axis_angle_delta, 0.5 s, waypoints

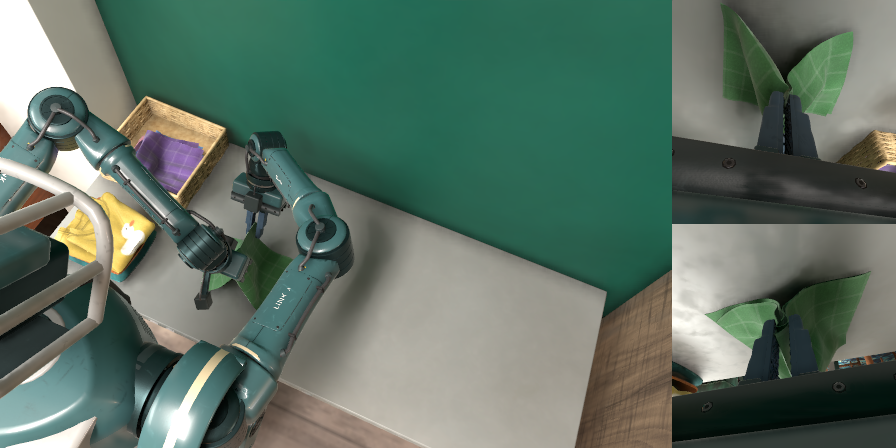R 461 -57 839, -45 -1 -89, 2 -100 1, 11. L 347 -65 881, 28 0 -96, 0 100 0, 4. Base. Camera -15 -396 1911, 46 15 -88, 39 -92 5

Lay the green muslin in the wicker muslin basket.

right position: 0.4 0.0 2.3; rotation: -0.01 -1.00 0.01 4.4; gripper: 0.6
left position: 0.2 0.1 1.3; rotation: -0.11 0.99 -0.02 2.7; gripper: 0.6
